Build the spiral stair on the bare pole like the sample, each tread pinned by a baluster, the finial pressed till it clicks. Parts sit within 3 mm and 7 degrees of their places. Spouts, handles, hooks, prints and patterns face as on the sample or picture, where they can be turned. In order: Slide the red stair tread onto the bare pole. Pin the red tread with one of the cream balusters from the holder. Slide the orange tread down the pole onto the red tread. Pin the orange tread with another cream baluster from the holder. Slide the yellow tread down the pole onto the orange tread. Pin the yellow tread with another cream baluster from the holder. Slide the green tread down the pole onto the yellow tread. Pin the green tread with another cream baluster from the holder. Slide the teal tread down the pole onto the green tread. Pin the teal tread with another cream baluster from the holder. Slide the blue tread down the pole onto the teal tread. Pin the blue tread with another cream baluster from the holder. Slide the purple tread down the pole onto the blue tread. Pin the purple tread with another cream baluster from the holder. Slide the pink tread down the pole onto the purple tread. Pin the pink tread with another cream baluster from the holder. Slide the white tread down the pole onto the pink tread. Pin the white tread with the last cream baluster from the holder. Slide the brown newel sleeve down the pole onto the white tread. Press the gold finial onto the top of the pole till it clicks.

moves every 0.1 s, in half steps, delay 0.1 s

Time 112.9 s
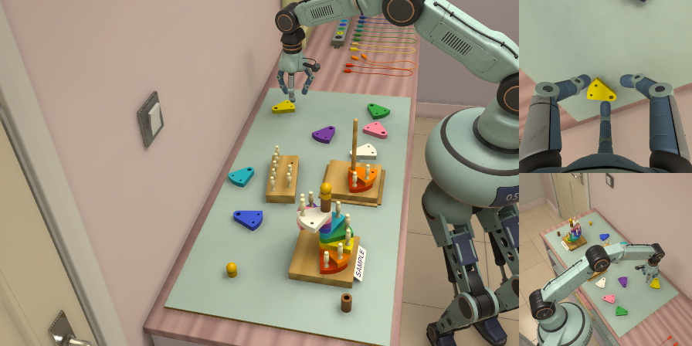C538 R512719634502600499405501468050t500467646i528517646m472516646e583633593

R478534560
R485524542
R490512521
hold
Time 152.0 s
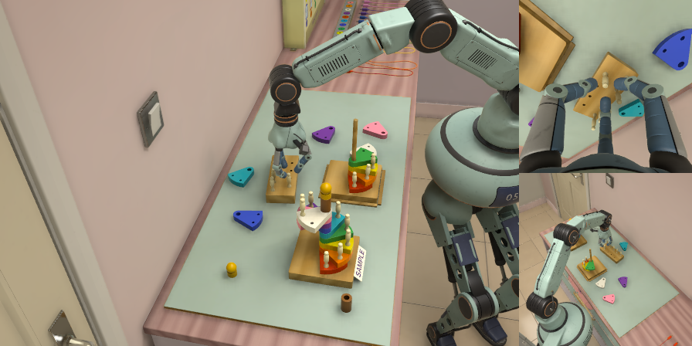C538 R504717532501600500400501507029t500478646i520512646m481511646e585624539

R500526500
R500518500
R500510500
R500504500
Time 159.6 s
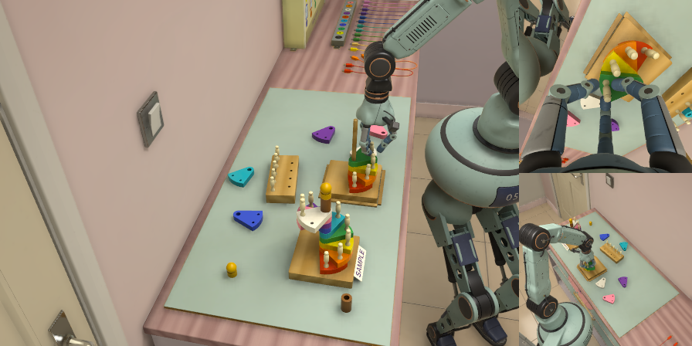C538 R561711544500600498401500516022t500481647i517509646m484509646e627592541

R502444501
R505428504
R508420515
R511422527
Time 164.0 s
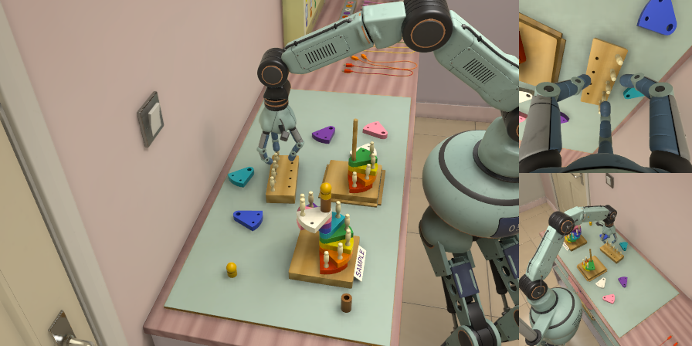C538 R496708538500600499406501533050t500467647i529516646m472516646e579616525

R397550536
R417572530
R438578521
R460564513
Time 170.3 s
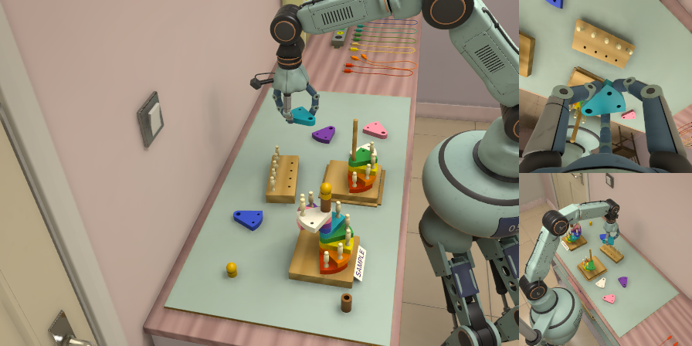C538 R511685549501600501533499594043t500486645i517511645m454527647e590606529

R611460507500596497500
R611468507500594497500
R603480508498586499500
R590492505498576499500
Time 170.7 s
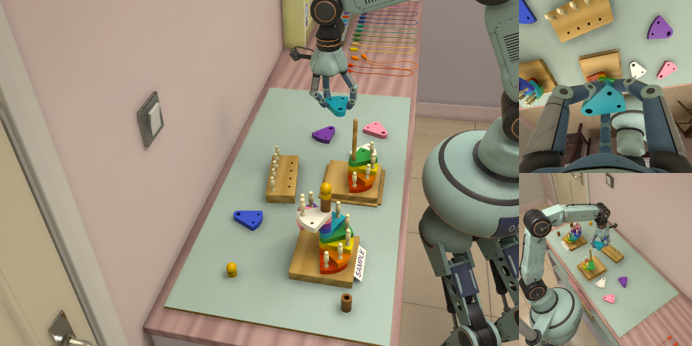C538 R535677551501600499587499550043t500486645i517511645m454527647e611593526

R564504504500556497500
R539512504500534497500
R514510502500514497500t499518490i474487484m534482491
R503504500500504497500t499513493i480490489m527486494
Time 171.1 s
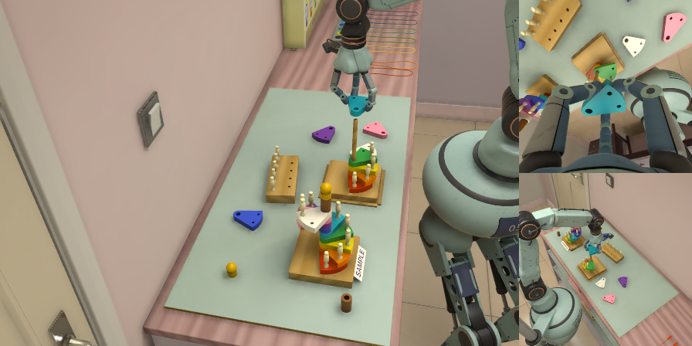C538 R548678552502600498599499516043t500486645i517511645m454527647e623589524

R500500500
Rt499516492i476489487m531484493
Rt499518490i474487484m534482491
Rt499521489i471486482m537480489
R500504500t499518490i474488484m534482491
R500514500501498498500t499516492i476489487m530484493
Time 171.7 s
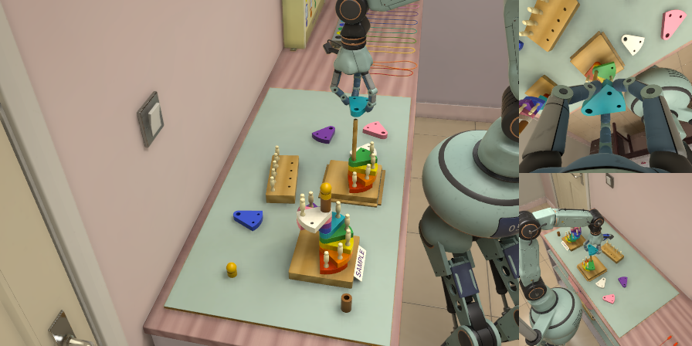C538 R548679552503600498599498515043t500486645i517511645m454527646e623589524

R500520500t499513494i479491489m527486494
R500518500t499513494
R500518500t499513494
R500518500
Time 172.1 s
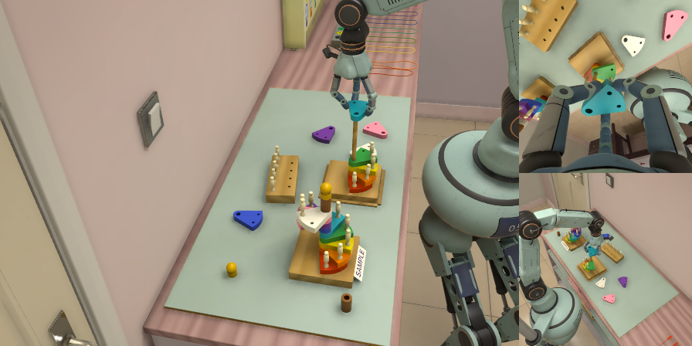C538 R548682552503600499599497516043t500485646i518511645m454527646e621589524

R500524500
R500538500
R500554500
R500568500
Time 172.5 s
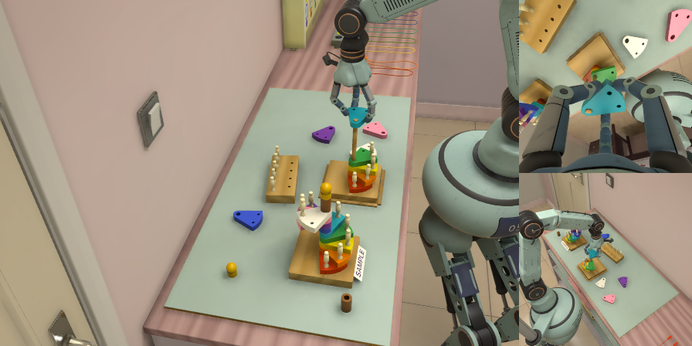C538 R548688552503600499599497516043t500485646i518511645m454527646e619590525

R500578500t499515493i477490488m529486494
R500578500t499517491i475489485m532484492
R500570500499498502500t499519489i472487482m536482490
R498556499499496502500t499520488i471486481m537480489
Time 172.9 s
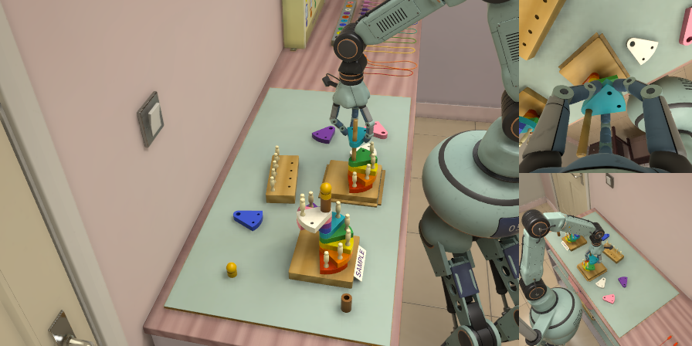C538 R548704552504600499599497516043t500486646i518511645m454527646e612593526

R497540500499496502500t499520489
R500526500499496502500t499517491i473488484m534482491
R500512500t499515493i476489487m531484493
Rt499513494i477490488m529485494
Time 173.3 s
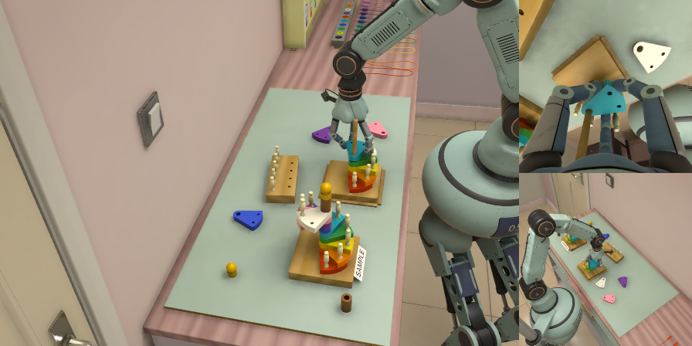C538 R547714552503600498598498519043t500486645i517511645m454527646e607595528

Rt499514493
R500500500t499514493
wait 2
Rt500497499i496499497m503499500
Rt500488500i507504499m488507500
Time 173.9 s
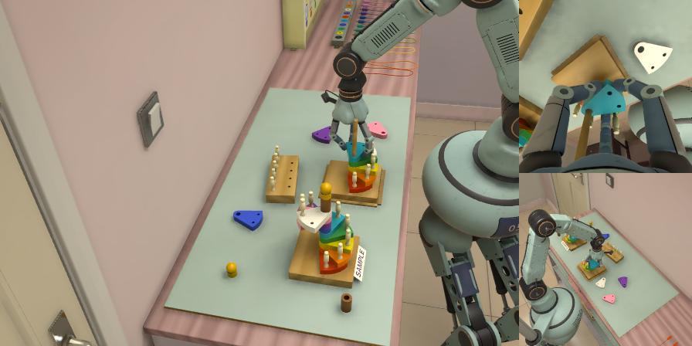C538 R547714552503600498598498519043t500486646i518511646m454527646e606595528

Rt500490498i506504498m486508498
Rt500491500i506505499m485509498
Rt500500501i505503501m498501500
Ri502500502m504497501
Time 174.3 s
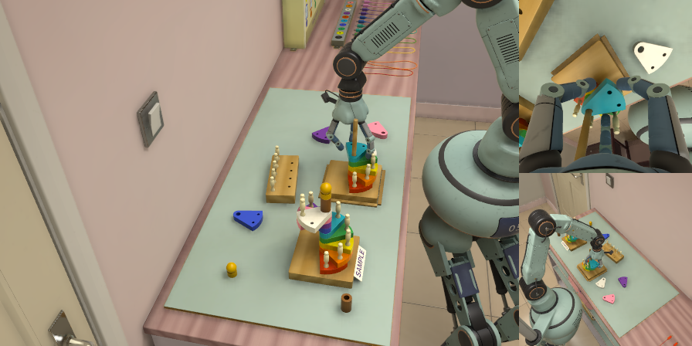C538 R547714552503600498598498519065t500475644i523515644m441534645e606595528

Rt500504501i500499502m508495501
Rt500502501m505497501
Ri499499501
hold
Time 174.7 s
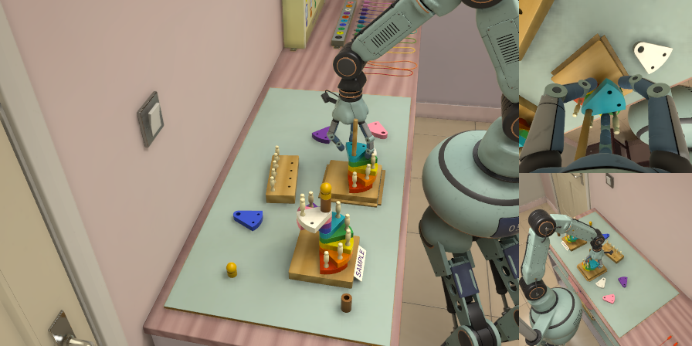C538 R547714552503600498598498519060t500478646i525515646m446531647e606595528

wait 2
R500480500
R500458500
R500442500
R500438500
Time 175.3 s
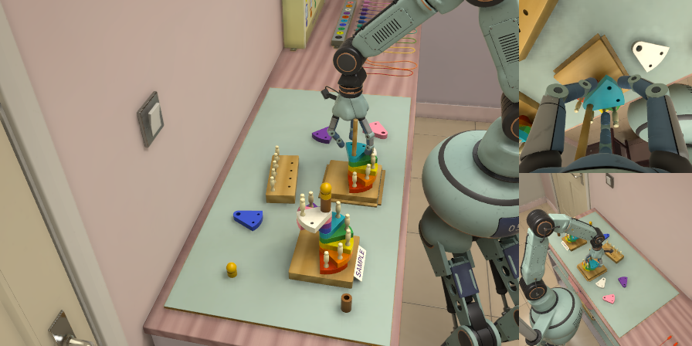C538 R547710552503600498598498519059t500478647i525515647m447531647e609594527

R500460500
R500486500
hold
hold
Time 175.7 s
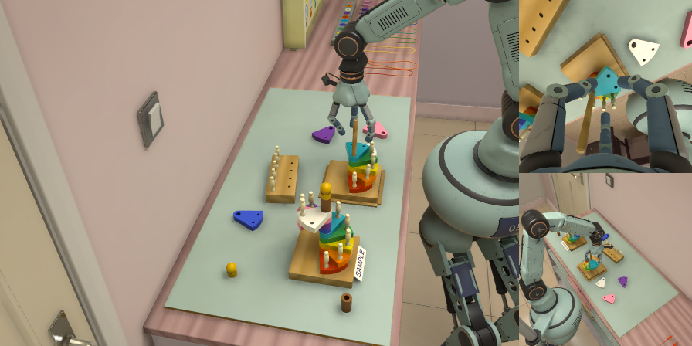C538 R547701552502600498598498519059t500478647i525515647m447531647e614592526

hold
R493494512500486500500t500504500i496497500m504497500
R480488527500470500500m509494500
R460484545502450501500i496497500m510494500
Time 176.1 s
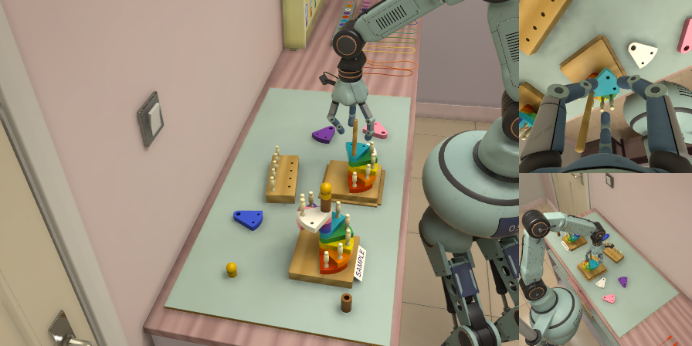C538 R546700554503600498596498526055t500480647i523513647m449529647e613592527

R441484555502430501500i495497500m510495500
R417494553502418501500i495497500m510495500
R397508539502416501500m510494500
R389522514499414502500m510494500
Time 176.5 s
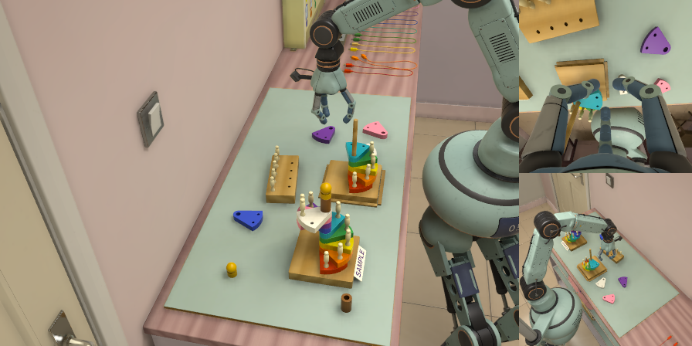C538 R531698565503600500569499572040t500481647i518510647m461523647e603597533

R390534488499414502500m511494500
R397542461500414503500m511494500
R405544442499414504500m511493500
R420542433499414504500m511493500
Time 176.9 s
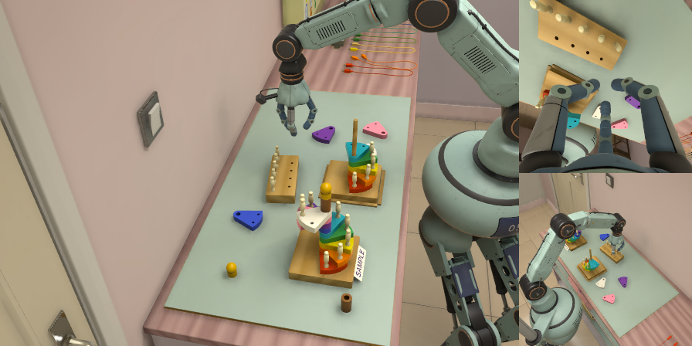C538 R508706560502600500511500599029t500482647i516509647m474515647e585610536

R440536434500422503500t500502499i497498499m503498499
R460526445499440502500t500506497i492496496m505498496
R477516462499462502500t500499500i501500500m504498500
R490508481499480502500i503502501m503498501
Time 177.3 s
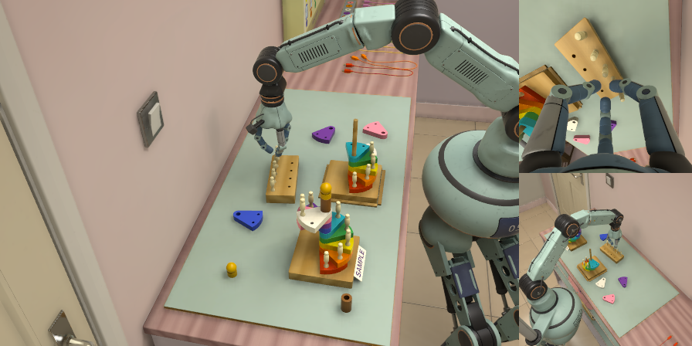C538 R496712548502600500461500592018t500485645i512507645m482511645e576620531

hold
hold
hold
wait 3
R500500503
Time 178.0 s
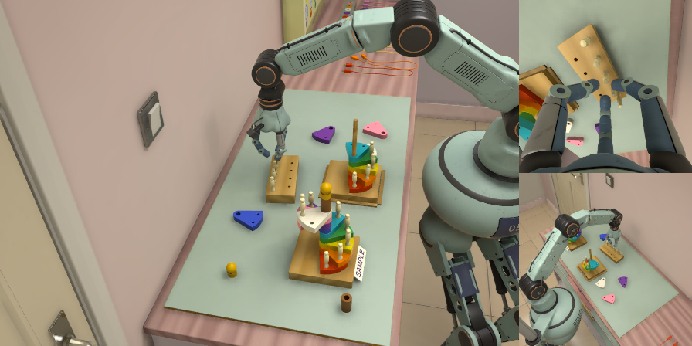C538 R495713546501600500456501590022t500481647i516509646m483509647e575621530

hold
hold
hold
R500512500
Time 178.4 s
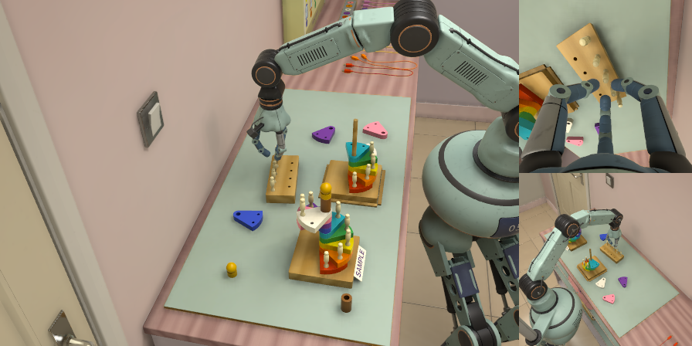C538 R495713547501600500456501590022t500481647i516509646m484509647e575621531

R500524500
R498534499
R498538499
R500534500
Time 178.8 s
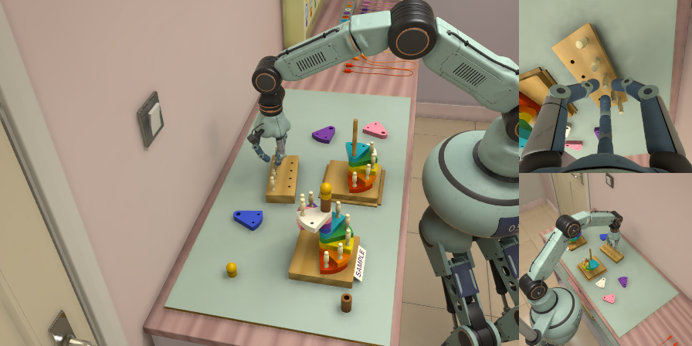C538 R495719547501600500456501590022t500481647i516509646m484509647e574623531

R500524500
R500516500
R500510500
hold
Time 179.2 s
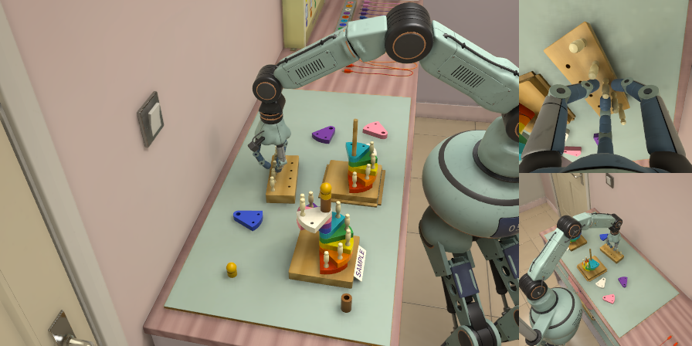C538 R495723547501600500456501590022t500481647i516509646m484509647e572625531

hold
R500500500
hold
Rt500505500i496498500m505498500
hold
Rt500505500i496498500m505497500
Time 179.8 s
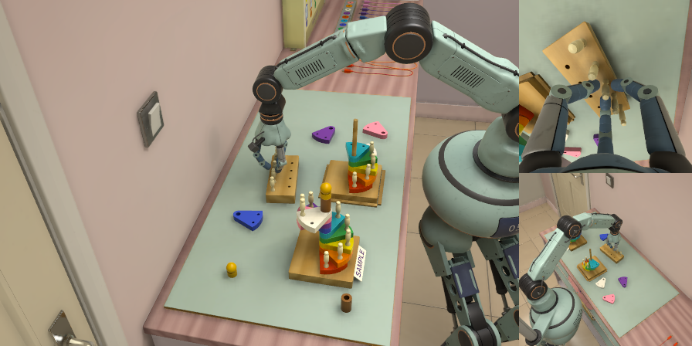C538 R495724547501600500456501590018t500483647i515509647m485509647e572625531

Rt500505500i496497500m505497500
Rt500505500i496497500m505497500
Rt500505500i496497500m505497500
Rt500503498i495497497m505497497
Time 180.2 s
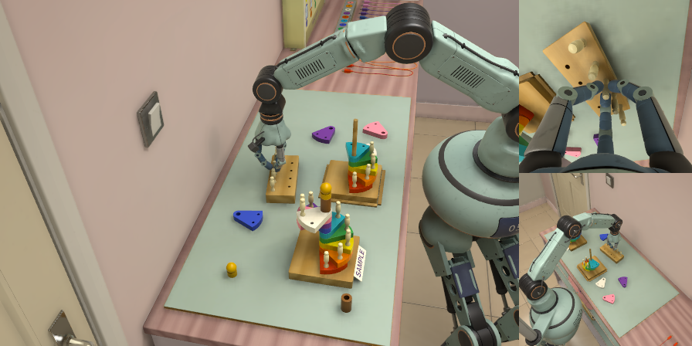C538 R495724547501600500456501590009t500488647i511506647m490506648e572625531

Rt500509494i488493492m512493491
Rt500514491i481490487m518489486
Rt500515492m519489487
Rt500514492i482490488m518490488
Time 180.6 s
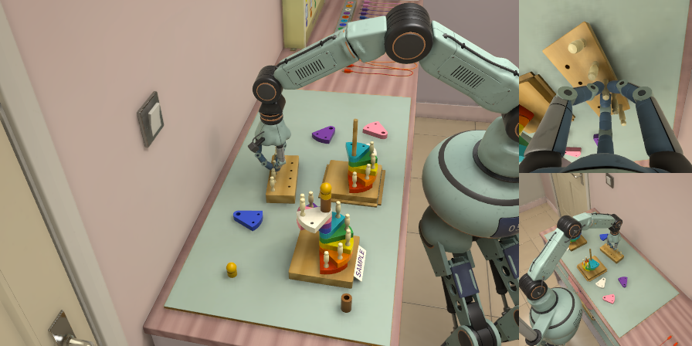C538 R495724547501600500456501590006t500489646i510506646m491505646e572625531

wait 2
R500484500
R500464500
R503444500500496500500
R509428502500486500500
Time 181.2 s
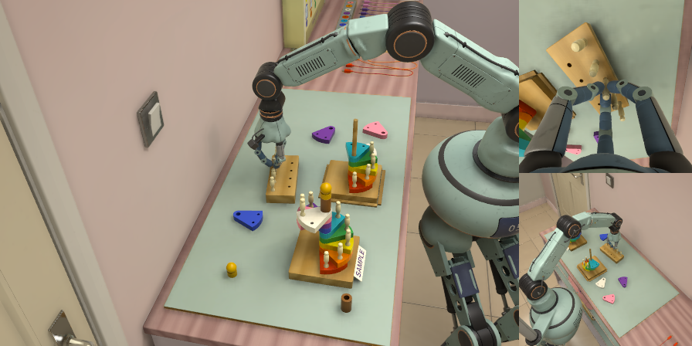C538 R495720547501600500456501590006t500490646i510506646m491505646e573624531

R527414512500458500500
R550410521500430500500
R573416528500412500500
R589430530500406500500
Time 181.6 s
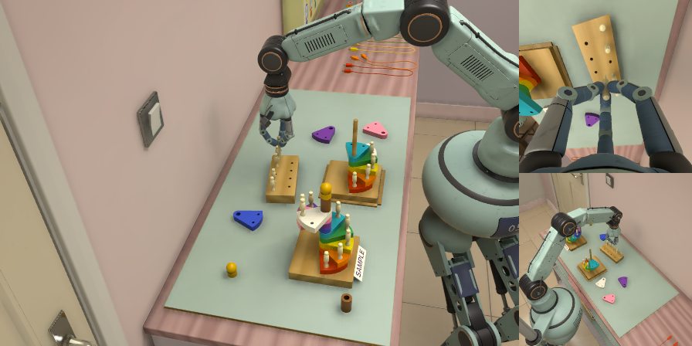C538 R501702549500600500431500572006t500490646i510506646m491505646e582613531

R601446532501402498500
R608458530501400498500
R615470528500400497500
R618482521501408496500
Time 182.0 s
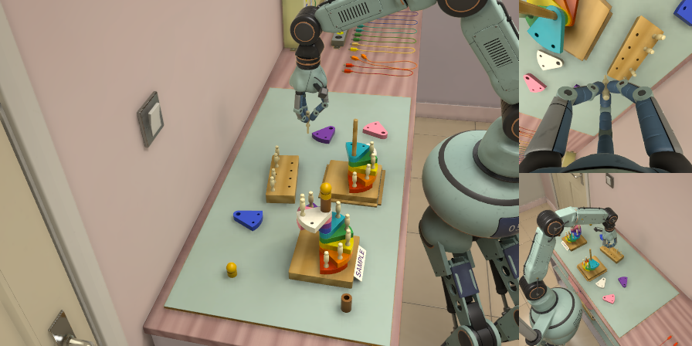C538 R522690556499600500400499508006t500490646i510506646m491505646e600599530

R616496508501434498500
R610508496501460498500
R589524478500482497500
R563534462
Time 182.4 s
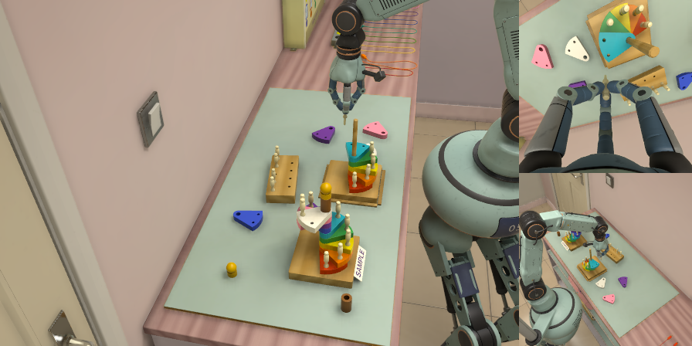C538 R547688558499600500409499458006t500490646i510506646m491505646e620590527

R535532461
R516524469
R504514483
hold
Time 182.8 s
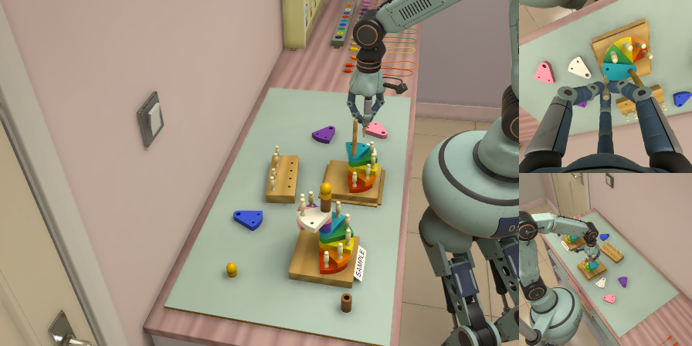C538 R557695551500600499410500456006t500490646i510506646m491505646e626588523

Rt500513493i481491488
hold
R500502500
R499512502
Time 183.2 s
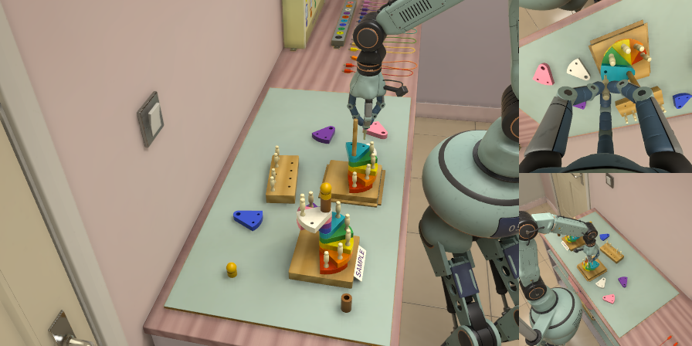C538 R557695550500600499410500456006t500490646i510506646m491505646e625588522

R497522503498500499500
R497524500
R498520499
R501518498
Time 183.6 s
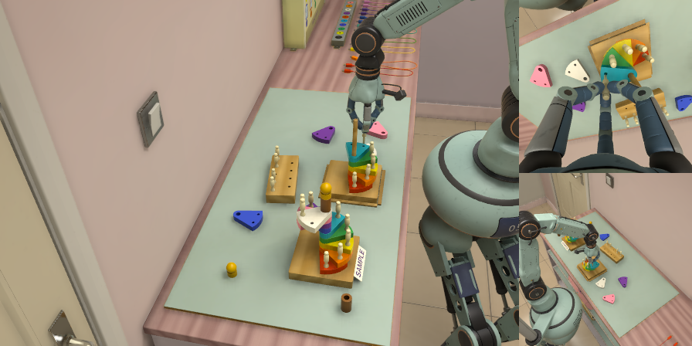C538 R556699550501600499410500456006t500490646i510506646m491505646e623589523

R503518500
R500520500
R500522500
R500522500
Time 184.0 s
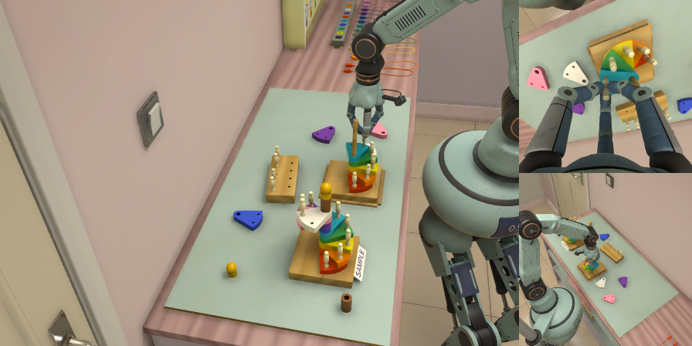C538 R557703550501600499410500456006t500490646i510506646m491505646e621589524

R500522500
R500522500
R500520500
hold
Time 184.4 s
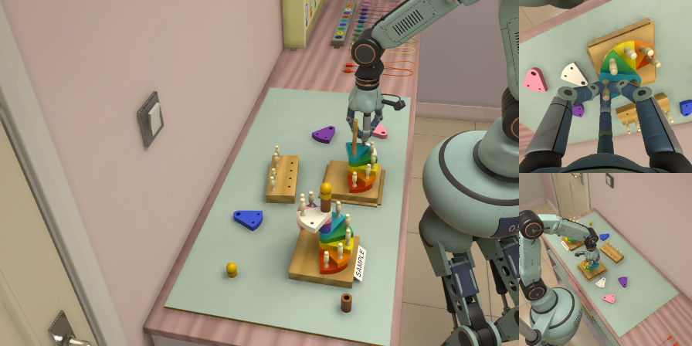C538 R556706550501600499410500456005t500490646i510506646m491505646e619590524

hold
hold
R503510500t500517490i476487483m523488484
R500512500t500518489i475486481m524487482
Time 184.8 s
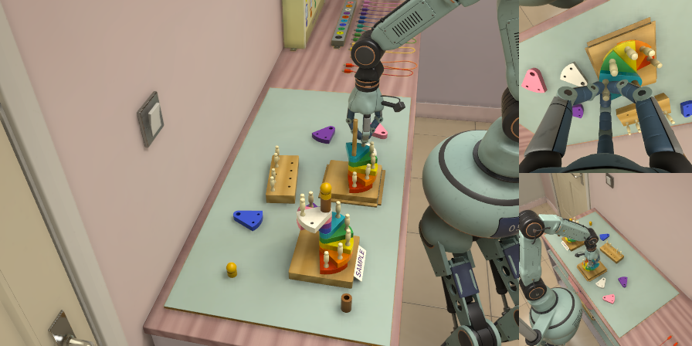C538 R556706550501600499410500456005t500490646i510506646m491505646e618590524

R500512500
Rt500518489
hold
hold
Rt500509495i486493492m513493492
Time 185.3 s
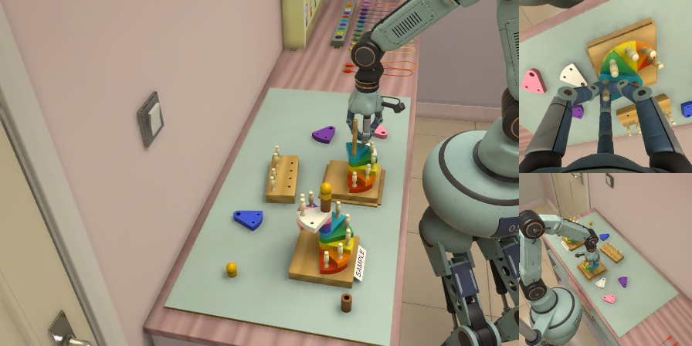C538 R556707550501600499410500456005t500490645i510506646m491505646e618590525

Rt500499500i499500500m501500500
Rt500498500i502501500m498501500
Rt500496500i503502500m497502500
Rt500494500i505503500m495503500
Rt500494500i505503500m494503500
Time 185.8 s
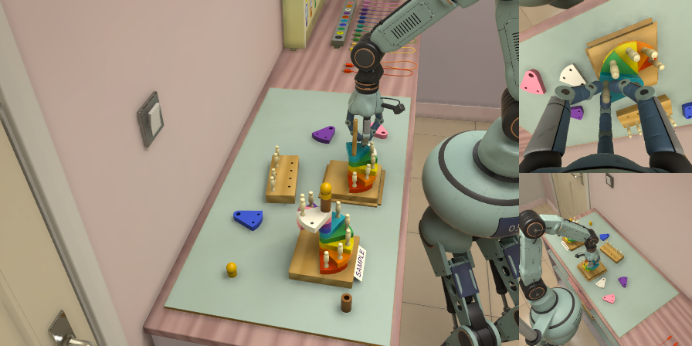C538 R557708550501600499410500456012t500486646i513507646m488507646e618591525

Rt500496501i503502501m496502501
hold
hold
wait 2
R500482500t500488500i510506500m490506500
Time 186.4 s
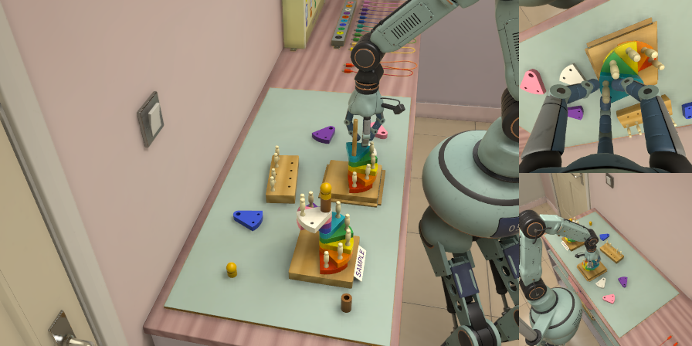C538 R557708550501600499410500456022t500481647i516510647m484509647e618591525

R500464500t500486500i512507500m488507500
R501444498
R498426499
R493406496
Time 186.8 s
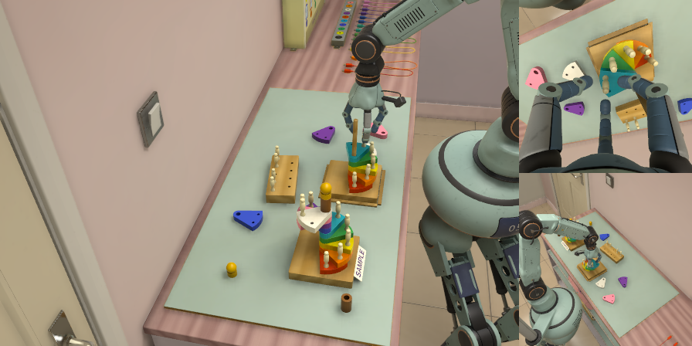C538 R557701550501600499410500456046t500469647i526515647m474515647e622589523

R485400490
R469416481
R448440475
R421470463
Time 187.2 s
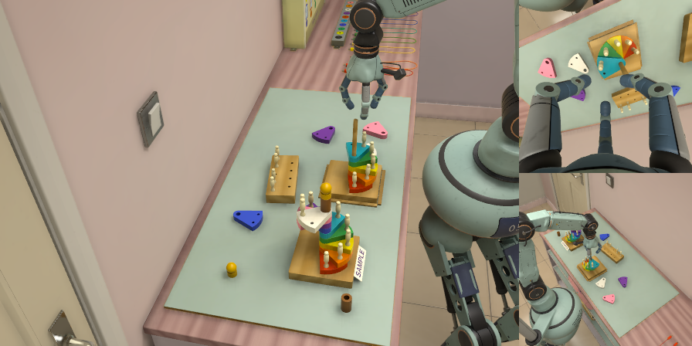C538 R553681548501600499410500456049t500467647i528517647m472516647e628588521

R402496455
R395518451499504502500
R399538449499512502500
R406554447499524502500
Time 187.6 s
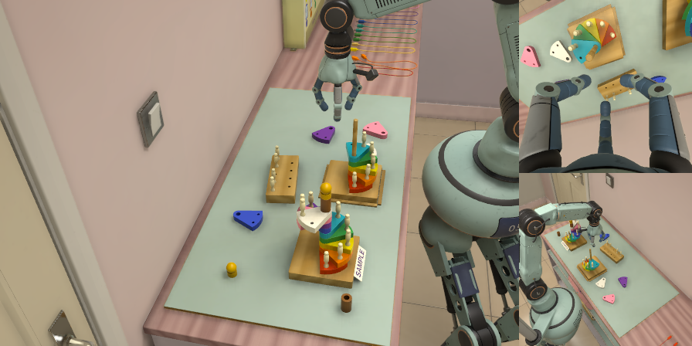C538 R533678539501600499410501457050t500467647i528517647m472516647e614592521

R411566444500534503500
R417574446500542503500
R422578447499546502500
R422580447499546502500
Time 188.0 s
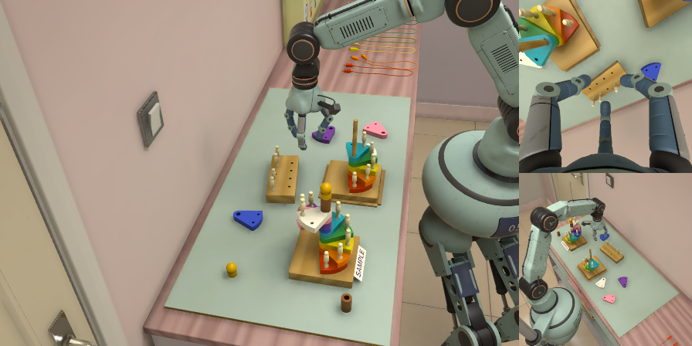C538 R514691527501600499402501479050t500467647i528517647m472516647e595602519

R422580450500546503500
R419584453500546503500
R420586459499546502500
R429582469499546502500
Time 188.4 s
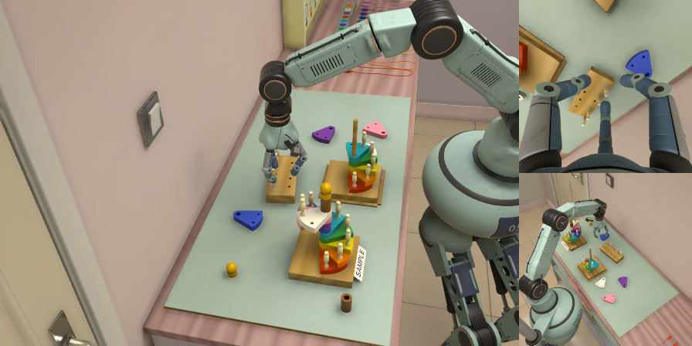C538 R497708516501600500401501513050t500467647i528517647m472516647e578618515

R443576481500544503500
R458560488500534503500
R473542495499522502500
R487522497
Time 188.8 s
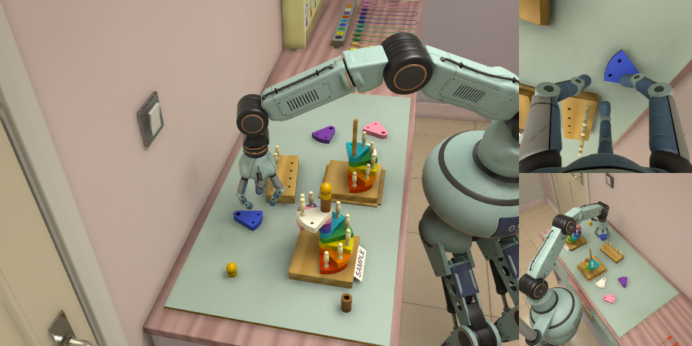C538 R484724511501600500410501543050t500467647i528517647m472516647e567636514

hold
R500500500
hold
Rt500501500i509505500m504498500
